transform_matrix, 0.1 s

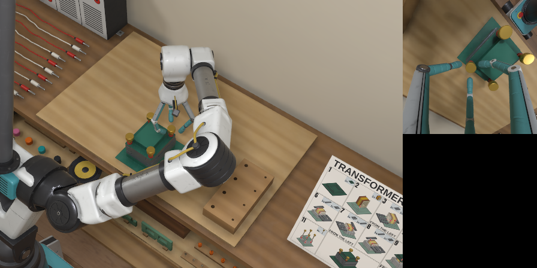R 530 -181 920, 0 0 -100, -23 97 0, 43, tips 0 -28 200, 25 14 199, -24 14 199. Base. Camera -334 -824 2343, 51 31 -80, 60 -80 6
matrix: -0.974 -0.225 0.002 0.530 -0.225 0.974 0.005 -0.181 -0.003 0.004 -1.000 0.920; gripper: 0.043; thumb: 0.000 -0.028 0.200; index: 0.025 0.014 0.199; middle: -0.024 0.014 0.199
base: 0.000 0.000 0.000

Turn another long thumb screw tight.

matrix: -0.713 -0.701 0.003 0.529 -0.701 0.713 -0.001 -0.179 -0.001 -0.003 -1.000 0.919; gripper: 0.044; thumb: 0.000 -0.028 0.199
